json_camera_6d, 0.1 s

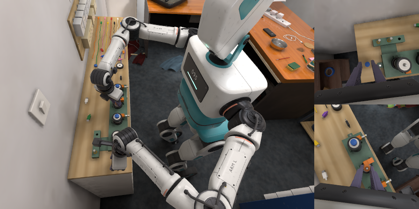R -219 -11 888, 2 37 93, 87 45 -20, 24. L -192 254 715, -36 56 75, -12 -82 56, 35. Base. Camera 1617, 10 -57 -82
{"right": {"position": [-0.219, -0.011, 0.888], "rotation": [0.486, -0.816, 0.312, 0.874, 0.445, -0.196], "gripper": 0.024}, "left": {"position": [-0.192, 0.254, 0.715], "rotation": [-0.925, -0.114, -0.363, -0.117, -0.823, 0.556], "gripper": 0.035}, "base": [0.000, 0.000, 0.000]}

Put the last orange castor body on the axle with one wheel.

{"right": {"position": [-0.219, -0.011, 0.889], "rotation": [0.465, -0.827, 0.316, 0.885, 0.428, -0.182], "gripper": 0.000}, "left": {"position": [-0.192, 0.254, 0.715], "rotation": [-0.925, -0.114, -0.363, -0.117, -0.823, 0.556], "gripper": 0.035}, "base": [0.000, 0.000, 0.000]}
